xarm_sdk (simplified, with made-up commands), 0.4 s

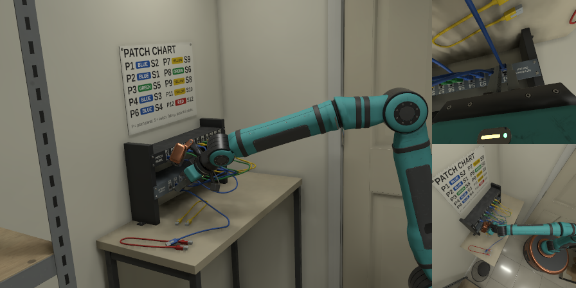R 814 330 117, 76 9 -65, -11 99 1, 13. Camera -174 1374 599, 60 -76 -23, -79 -61 -6
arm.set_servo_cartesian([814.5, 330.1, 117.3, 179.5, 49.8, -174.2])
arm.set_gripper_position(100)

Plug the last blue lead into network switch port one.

arm.set_servo_cartesian([816.0, 327.7, 117.1, 179.5, 49.8, -174.1])
arm.set_gripper_position(0)
